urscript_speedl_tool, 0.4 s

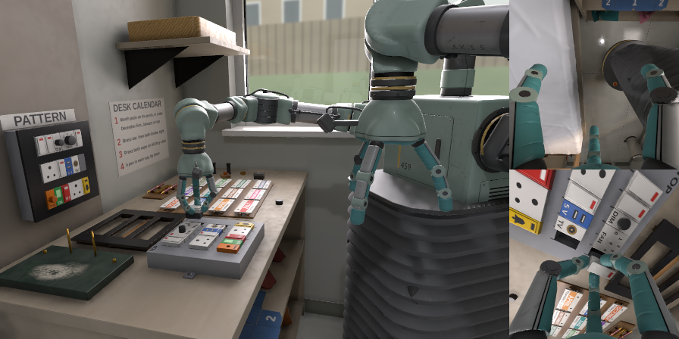R -159 307 827, 0 100 1, -95 0 30, 21, tips 0 -16 146, 17 10 147, -18 10 146. L 192 171 471, 0 100 0, -26 0 97, 142, tips 0 82 147, 71 -41 147, -71 -41 147. Base. Camera 398, -1 24 97, 100 3 0

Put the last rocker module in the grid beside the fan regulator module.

speedl(in_tool([-0.001, 0.001, 0.003, 0.00, 0.01, -0.01]), a=5) # right
rq_move(243) # right
set_thumb([0.000, 0.000, 0.000]) # right
set_index([0.000, 0.000, 0.000]) # right
set_middle([0.000, 0.000, 0.000]) # right
speedl(in_tool([0.000, 0.001, 0.000, 0.00, 0.00, 0.00]), a=5) # left
rq_move(0) # left
set_thumb([0.000, 0.000, 0.000]) # left
set_index([0.000, 0.000, 0.000]) # left
set_middle([0.000, 0.000, 0.000]) # left
set_base([0.000, 0.000, 0.000])
